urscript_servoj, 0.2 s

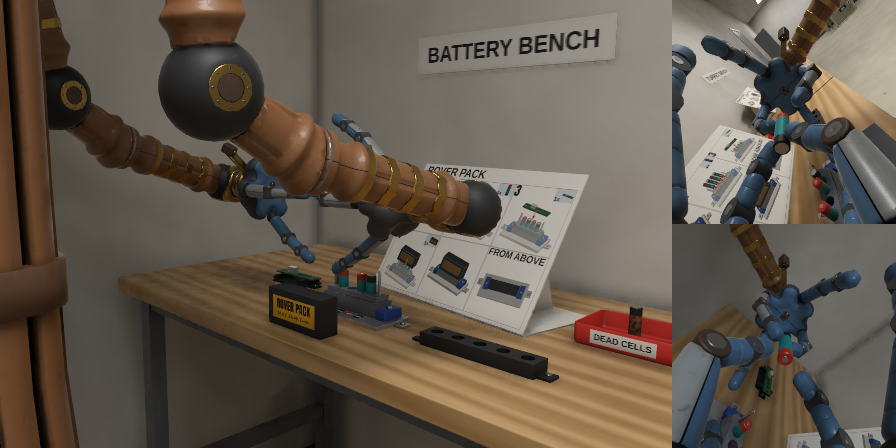R joints 42 -3 -23 77 86 -100 -16, 510 -79 1008, 14 99 -1, 99 -14 0, 38, tips 0 -28 179, 128 0 170, 0 29 178, -130 0 170. L joints 0 8 5 65 85 -102 -18, 523 -3 1006, -14 -99 0, -99 14 0, 12, tips 0 15 179, 119 0 175, 0 -17 179, -121 0 175. Torso joints 633. Base. Camera -340 -762 1119, 77 62 -15, 63 -78 0
servoj([0.7380, -0.0577, -0.4088, 1.3521, 1.4938, -1.7435, -0.2762]) # right
rq_move(206) # right
set_thumb([0.000, -0.028, 0.179]) # right
set_index([0.128, 0.000, 0.170]) # right
set_middle([0.000, 0.029, 0.178]) # right
set_ring([-0.130, 0.000, 0.170]) # right
servoj([0.0067, 0.1312, 0.0797, 1.1326, 1.4899, -1.7814, -0.3163]) # left
rq_move(240) # left
set_thumb([0.000, 0.015, 0.179]) # left
set_index([0.119, 0.000, 0.175]) # left
set_middle([0.000, -0.017, 0.179]) # left
set_ring([-0.121, 0.000, 0.175]) # left
set_torso([0.633])
set_base([0.000, 0.000, 0.0000])

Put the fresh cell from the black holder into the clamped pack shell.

servoj([0.7703, -0.0229, -0.3556, 1.3094, 1.4800, -1.8310, -0.2937]) # right
rq_move(195) # right
set_thumb([0.000, -0.032, 0.179]) # right
set_index([0.142, 0.000, 0.161]) # right
set_middle([-0.001, 0.034, 0.178]) # right
set_ring([-0.143, 0.000, 0.161]) # right
servoj([0.0032, 0.1193, 0.0708, 1.1937, 1.4334, -1.7541, -0.2758]) # left
rq_move(254) # left
set_thumb([0.000, -0.002, 0.170]) # left
set_index([0.117, 0.000, 0.177]) # left
set_middle([0.000, 0.005, 0.166]) # left
set_ring([-0.117, 0.000, 0.176]) # left
set_base([0.000, 0.000, -0.0002])
